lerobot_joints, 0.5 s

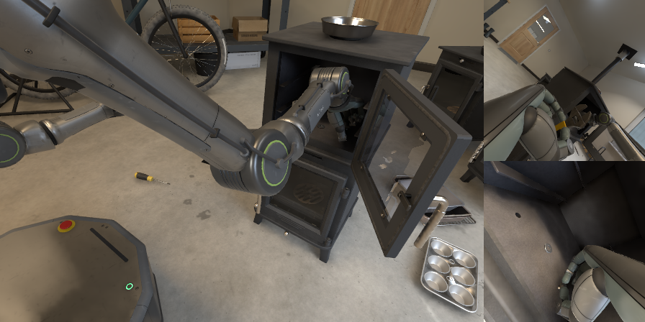R joints 34 21 69 7 -57 -15, 813 -438 512, 15 -39 -91, 97 22 7, 1, tips 20 41 128, 23 67 130, 8 53 87, -12 49 78, -25 48 71. L joints 6 -6 91 87 -51 -6, 581 -13 599, 0 -100 0, -98 0 -18, 4, tips 20 -39 129, 22 -68 131, 8 -53 74, -12 -52 66, -26 -50 60. Torso joints 462. Camera 55 -580 921, 66 46 -59, 59 -81 3
{"right_j1.pos": 33.6, "right_j2.pos": 21.4, "right_j3.pos": 68.8, "right_j4.pos": 7.0, "right_j5.pos": -57.3, "right_j6.pos": -15.0, "right_grip.pos": 1, "right_thumb_x.pos": 20.3, "right_thumb_y.pos": 40.9, "right_thumb_z.pos": 127.6, "right_index_x.pos": 23.0, "right_index_y.pos": 66.6, "right_index_z.pos": 129.8, "right_middle_x.pos": 7.9, "right_middle_y.pos": 52.7, "right_middle_z.pos": 87.3, "right_ring_x.pos": -11.8, "right_ring_y.pos": 49.1, "right_ring_z.pos": 77.8, "right_little_x.pos": -25.4, "right_little_y.pos": 47.6, "right_little_z.pos": 71.1, "left_j1.pos": 5.7, "left_j2.pos": -6.5, "left_j3.pos": 90.7, "left_j4.pos": 86.7, "left_j5.pos": -51.5, "left_j6.pos": -5.5, "left_grip.pos": 4, "left_thumb_x.pos": 20.1, "left_thumb_y.pos": -38.6, "left_thumb_z.pos": 128.5, "left_index_x.pos": 21.6, "left_index_y.pos": -67.6, "left_index_z.pos": 130.5, "left_middle_x.pos": 7.7, "left_middle_y.pos": -53.3, "left_middle_z.pos": 74.5, "left_ring_x.pos": -11.8, "left_ring_y.pos": -51.7, "left_ring_z.pos": 66.4, "left_little_x.pos": -26.2, "left_little_y.pos": -49.6, "left_little_z.pos": 60.3, "t1.pos": 461.5}

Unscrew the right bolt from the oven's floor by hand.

{"right_j1.pos": 33.7, "right_j2.pos": 21.4, "right_j3.pos": 68.4, "right_j4.pos": 7.0, "right_j5.pos": -57.1, "right_j6.pos": -15.2, "right_grip.pos": 0, "right_thumb_x.pos": 15.4, "right_thumb_y.pos": 52.7, "right_thumb_z.pos": 124.5, "right_index_x.pos": 26.2, "right_index_y.pos": 56.2, "right_index_z.pos": 125.7, "right_middle_x.pos": 7.8, "right_middle_y.pos": 52.9, "right_middle_z.pos": 87.0, "right_ring_x.pos": -11.9, "right_ring_y.pos": 49.1, "right_ring_z.pos": 77.4, "right_little_x.pos": -25.1, "right_little_y.pos": 47.6, "right_little_z.pos": 71.2, "left_j1.pos": 5.7, "left_j2.pos": -6.5, "left_j3.pos": 90.7, "left_j4.pos": 86.6, "left_j5.pos": -51.5, "left_j6.pos": -5.4, "left_grip.pos": 0, "left_thumb_x.pos": 25.1, "left_thumb_y.pos": -62.6, "left_thumb_z.pos": 114.5, "left_index_x.pos": 27.7, "left_index_y.pos": -44.6, "left_index_z.pos": 113.5, "left_middle_x.pos": 7.7, "left_middle_y.pos": -52.5, "left_middle_z.pos": 75.2, "left_ring_x.pos": -11.9, "left_ring_y.pos": -51.9, "left_ring_z.pos": 66.0, "left_little_x.pos": -25.3, "left_little_y.pos": -48.8, "left_little_z.pos": 61.1, "t1.pos": 461.4}
